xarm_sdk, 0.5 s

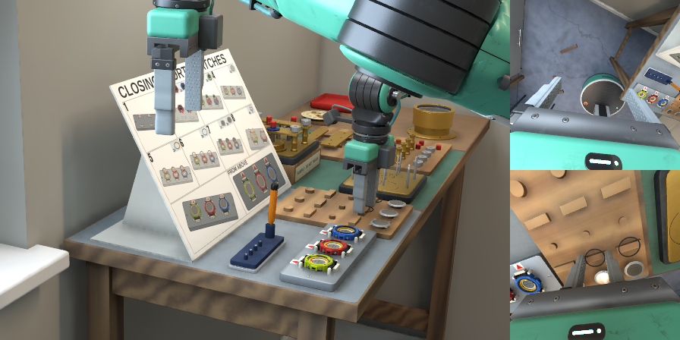R 429 -326 29, 1 0 -100, -38 -92 0, 34. L 629 217 309, 0 0 -100, 0 -100 0, 110. Base. Camera 373 1141 545, 17 -94 -30, -98 -19 4
right.set_servo_cartesian([429.2, -326.5, 29.0, -180.0, -0.3, -22.4])
right.set_gripper_position(261)
left.set_servo_cartesian([628.8, 216.5, 308.8, -180.0, 0.1, 0.0])
left.set_gripper_position(850)
base.move(0.0, 0.0, 0.0)

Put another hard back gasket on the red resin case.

right.set_servo_cartesian([431.5, -314.9, 45.6, -180.1, -0.3, -22.3])
right.set_gripper_position(246)
left.set_servo_cartesian([629.1, 215.9, 308.8, -179.9, 0.0, 0.0])
base.move(0.1, 0.1, 0.0)
